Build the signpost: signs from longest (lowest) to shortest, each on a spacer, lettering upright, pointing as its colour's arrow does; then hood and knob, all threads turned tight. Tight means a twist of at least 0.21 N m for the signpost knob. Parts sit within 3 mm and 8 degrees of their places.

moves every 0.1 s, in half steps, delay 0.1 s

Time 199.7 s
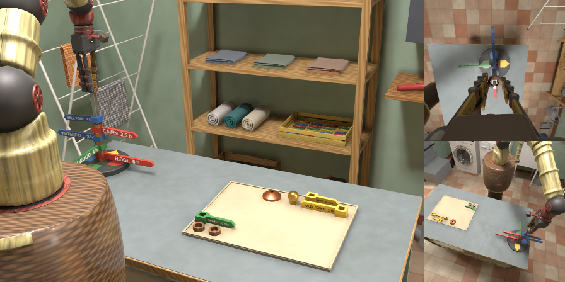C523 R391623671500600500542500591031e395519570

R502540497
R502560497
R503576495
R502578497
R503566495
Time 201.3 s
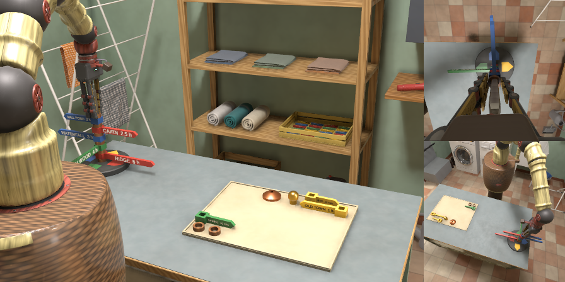C523 R391647671500600500542500591031e395531575

hold
hold
hold
hold
hold
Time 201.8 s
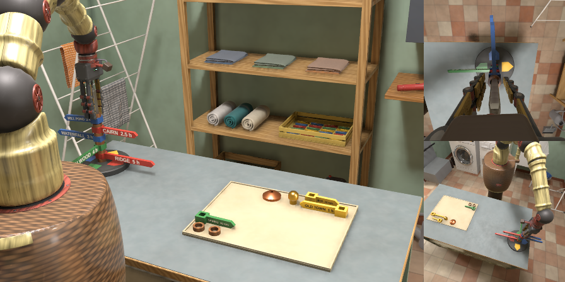C523 R391647671500600500542500591046e395531575

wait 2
R509492492
R519486488
R537476480
R553470473
R573472461
R589478454
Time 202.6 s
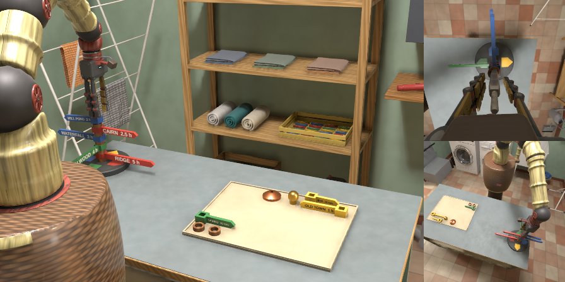C523 R398644668500600500542500591046e399526573

R602492448
R608504442500502500497
R612514438
R615518437498500499496
R616520435498500499500
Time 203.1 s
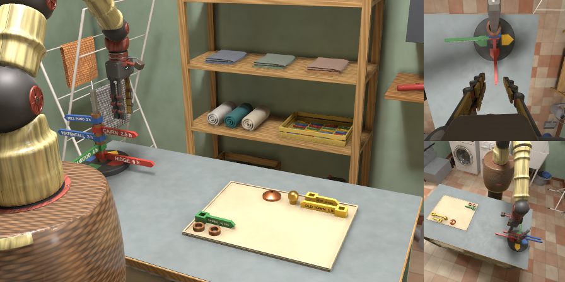C523 R423643655499600501543500591046e412517565

R615520437
R615518437501502498497
R614518434498500499497
R614518434498500499500
R613520436
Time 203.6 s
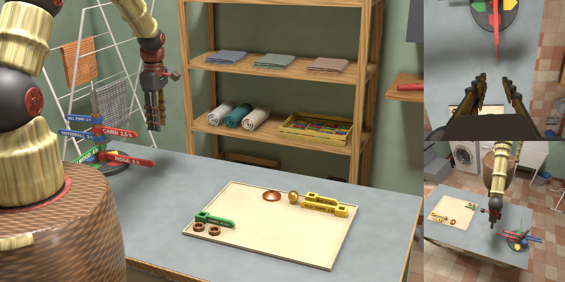C523 R452649639499600500543500590039e427515559

R613520436
R612518438501502498500
R614518439
R612520438501500498497
R613520436498500499500
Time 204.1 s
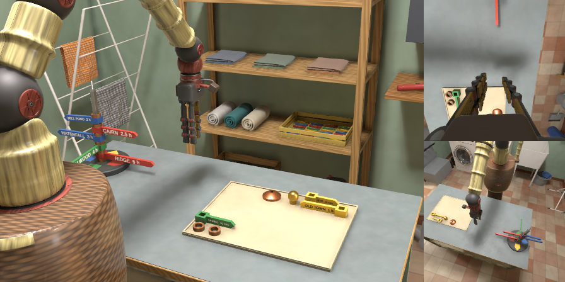C523 R482655623499600500543500590039e443517553

R611520437
R611518437
R610518439501502498495
R611518437
R611520437
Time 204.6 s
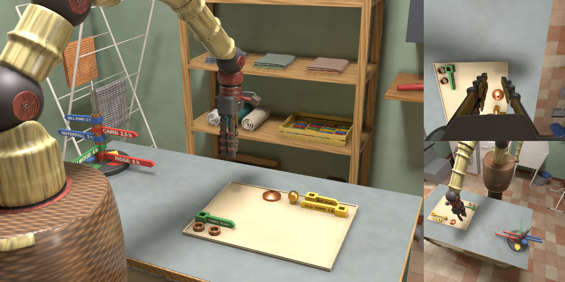C523 R511661607499600500544501590034e460523546

R612518438499500497500
R610520439499500497497
R611520440
R608522438
R604522440
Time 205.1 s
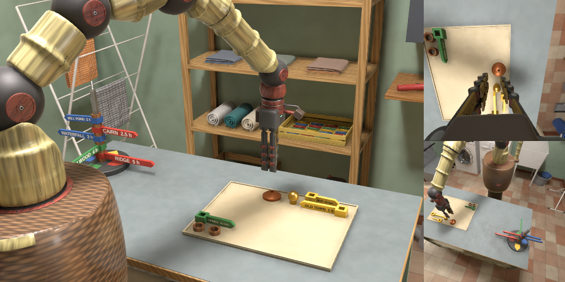C523 R541667592499600500544501590031e477534538

R597526445
R588530452
R579534456
R566532462
R552528470
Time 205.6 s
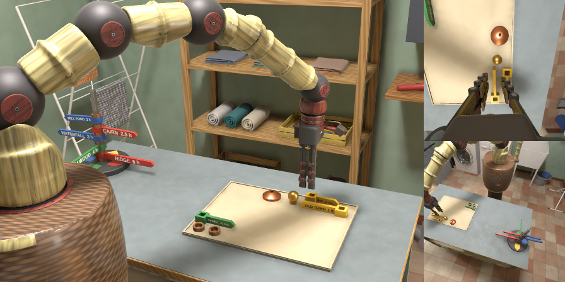C523 R566675578499600500544501590031e490551530

R534518481
R520512486
R508502493
hold
hold
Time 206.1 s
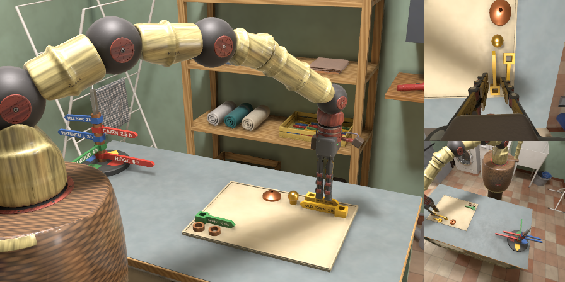C523 R575681573499600500544500590031e494561528

hold
hold
hold
R494496499
R491494499
hold
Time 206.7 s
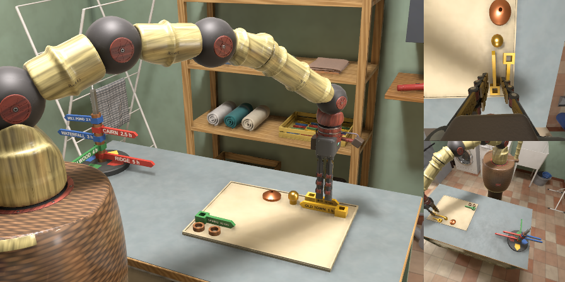C523 R575681573500600500544500590031e494561528

R496494500
hold
hold
R497502498
R496512500500502500500
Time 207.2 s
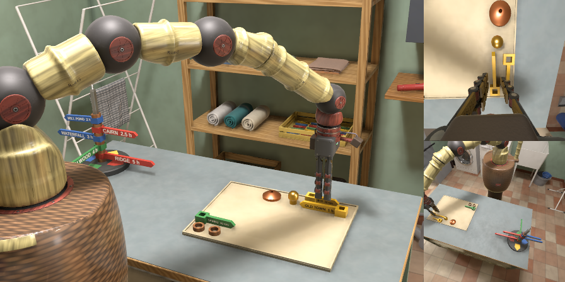C523 R575681574500600500544500590031e494560528

R494528499
R496538500
R494544499
R497538498
R497524498
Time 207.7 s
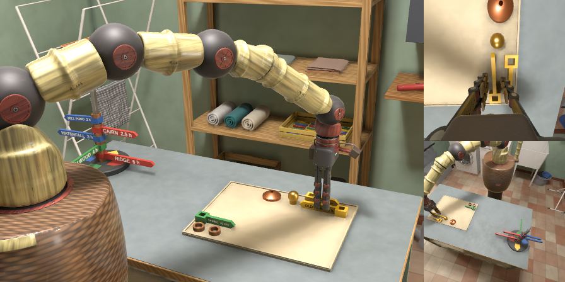C523 R574690574499600500545501589031e495567529

R495512497
R497500498
hold
R497496498501500498469
R497496498
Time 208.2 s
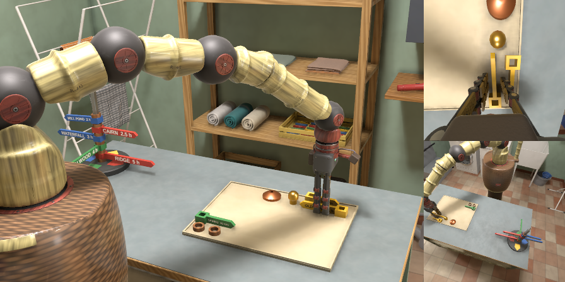C523 R574693574500600500545500589031e495571529

R497496498500500500500
hold
hold
hold
hold
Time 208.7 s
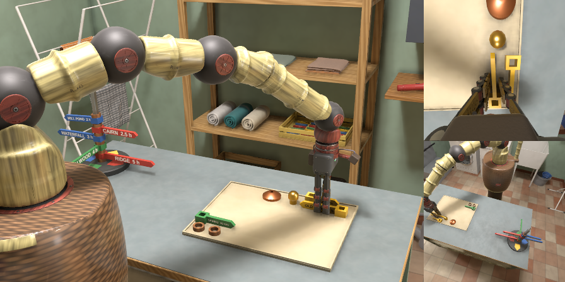C523 R574693574500600500545500589018e495571529

hold
hold
hold
hold
hold
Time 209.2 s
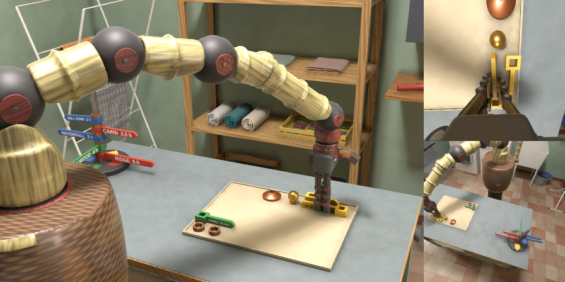C523 R574693574500600500545500589009e495571529

hold
hold
R497484498
R497472498
R496452500
R487438502500502500500
